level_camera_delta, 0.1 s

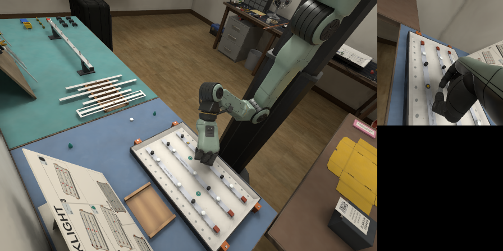R 209 623 447, -2 100 -2, 13 -2 -99, 3, tips 22 39 128, 24 70 131, 8 52 85, -13 49 76. Base. Camera 1469, 17 70 69, 97 -23 0

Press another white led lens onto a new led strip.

R513502495499500499498t501501499i500499499m500500500r500500500 B500500500
